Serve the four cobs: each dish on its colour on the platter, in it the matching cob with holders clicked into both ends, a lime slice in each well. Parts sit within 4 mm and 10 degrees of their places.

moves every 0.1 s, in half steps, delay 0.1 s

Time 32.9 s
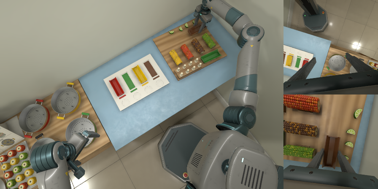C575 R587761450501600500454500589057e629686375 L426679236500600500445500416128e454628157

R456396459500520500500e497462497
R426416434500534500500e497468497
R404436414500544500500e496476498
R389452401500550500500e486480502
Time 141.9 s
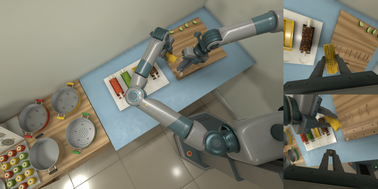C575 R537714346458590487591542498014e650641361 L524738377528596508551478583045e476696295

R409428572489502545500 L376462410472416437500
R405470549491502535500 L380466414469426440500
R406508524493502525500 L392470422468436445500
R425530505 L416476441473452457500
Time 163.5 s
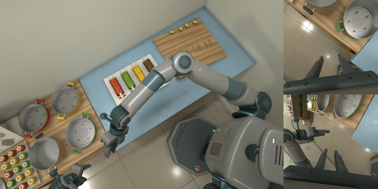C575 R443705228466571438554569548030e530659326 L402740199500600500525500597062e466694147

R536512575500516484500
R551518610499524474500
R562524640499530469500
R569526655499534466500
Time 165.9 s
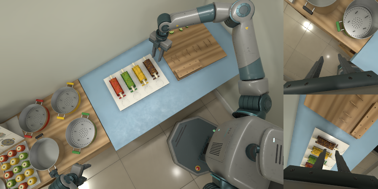C575 R507732375487597480575496433038e600656386 L402740199500600500525500597062e466695147

R573528665512550484500e531542520
R573528665512550484500
R571528663514548485500
R571530663515548487500e508536512
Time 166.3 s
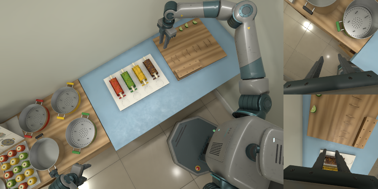C575 R519737402492599488552495415038e608663389 L402740199500600500525501597062e466695147

R571534663516550488500e502540511
R572538661515550490500
R568542653516548491500
R563542642515544492500
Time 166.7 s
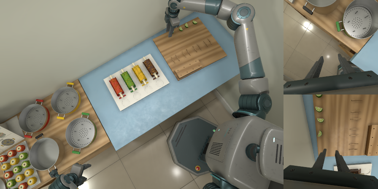C575 R531743429496600497526498403038e610669391 L402740199500600500525501597062e466695147

R548536612514534495500
R534524579510526496500
R520512544509514498500
hold
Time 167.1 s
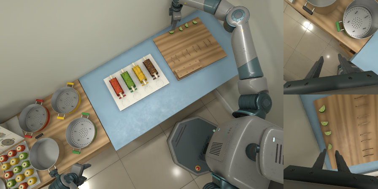C575 R539749447499600503507503400038e607674392 L402740199500600499525501597062e466695147

R502500506
hold
hold
hold
hold
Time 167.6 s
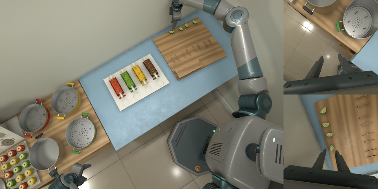C575 R539749449500600505505505400038e607674392 L402740199500600499525501597062e466695147

hold
R499498496
R498498494
hold
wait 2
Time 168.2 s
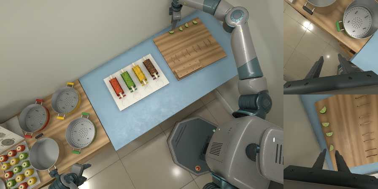C575 R539749448500600505505505400038e606674392 L402740199500600499525501597062e466695147

R503516497
R502538496
R503570495500498500500
R503588495
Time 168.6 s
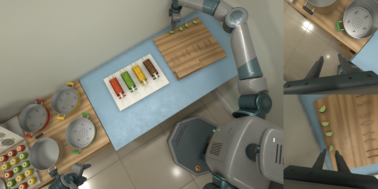C575 R539753448500600505506505400038e606675392 L402740199500600500525501597062e466695147

R502586496
R502568496
R503540497
R503518497
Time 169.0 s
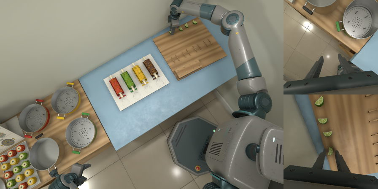C575 R539767448500600505506505400038e606681393 L402740199500600499525501597062e466695147

hold
hold
hold
R502498499498500501497
hold
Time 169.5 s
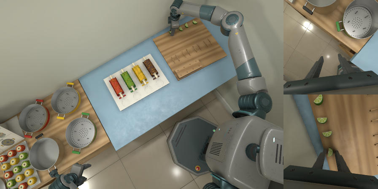C575 R539768448500600505506505400038e606683393 L402740199500600499525501597062e466695147

R502496499500500500497
hold
R500496497500500500497
hold
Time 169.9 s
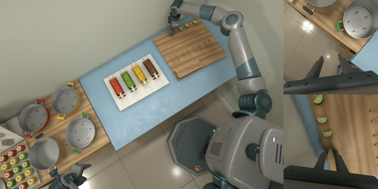C575 R539768448500600505506505400032e606683393 L402740199500600499525501597062e466695147

R502498499500500500497
hold
R502498499500500500497
hold
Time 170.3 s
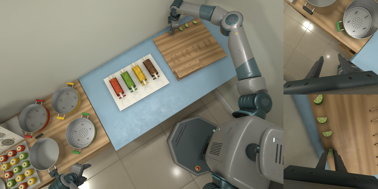C575 R539768448500600505506505400026e606683393 L402740199500600499525501597062e466695147

R503498497500500500497
hold
R502498499501500502497
hold
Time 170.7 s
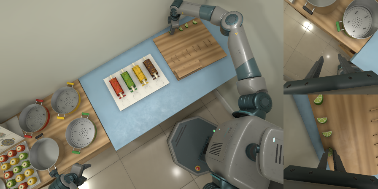C575 R539768448500600505506505400020e606683393 L402740199500600499525501597062e466695147

R502498499500500500497
hold
R502498499500500500497
hold
